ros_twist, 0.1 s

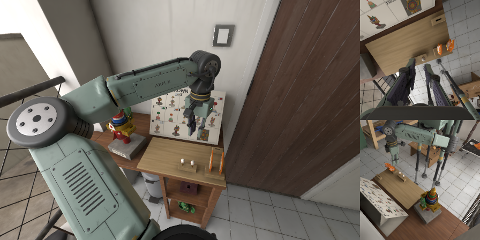R 614 -25 226, 0 1 -100, -48 -88 -1, 21. Camera 242 7 568, 79 7 -61, 8 -100 0

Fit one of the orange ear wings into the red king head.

twist: {linear: {x: -0.075, y: -0.179, z: -0.120}, angular: {x: -0.01, y: -0.02, z: 0.89}}
gripper: {position: 0.021}
